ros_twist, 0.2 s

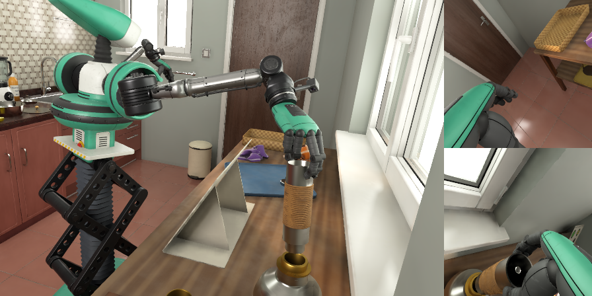R -11 -867 364, -4 -12 -99, -41 -91 12, 49, tips 15 13 125, 24 77 125, 6 78 125, -10 42 56, -22 42 51. L 546 295 368, 0 0 -100, -100 0 0, 96, tips 15 12 123, 21 -106 124, 4 -106 125, -13 -107 122, -28 -104 102. Base. Camera -602 -1156 597, 72 62 -30, 67 -74 7

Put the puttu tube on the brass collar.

right_twist: {linear: {x: -0.007, y: -0.006, z: -0.029}, angular: {x: -0.01, y: 0.00, z: -0.02}}
right_gripper: {position: 0.035}
right_thumb: {thumb_x: 0.000, thumb_y: 0.000, thumb_z: 0.000}
right_index: {index_x: 0.000, index_y: 0.000, index_z: 0.000}
right_middle: {middle_x: 0.000, middle_y: 0.000, middle_z: 0.000}
right_ring: {ring_x: 0.000, ring_y: 0.000, ring_z: 0.000}
right_little: {little_x: 0.000, little_y: 0.000, little_z: 0.000}
left_twist: {linear: {x: 0.000, y: 0.000, z: 0.000}, angular: {x: 0.00, y: 0.00, z: 0.00}}
left_gripper: {position: 0.096}
left_thumb: {thumb_x: 0.000, thumb_y: 0.000, thumb_z: 0.000}
left_index: {index_x: 0.000, index_y: 0.000, index_z: 0.000}
left_middle: {middle_x: 0.000, middle_y: 0.000, middle_z: 0.000}
left_ring: {ring_x: 0.000, ring_y: 0.000, ring_z: 0.000}
left_little: {little_x: 0.000, little_y: 0.000, little_z: 0.000}
cmd_vel: {linear: {x: 0.000, y: 0.000}, angular: {z: 0.00}}
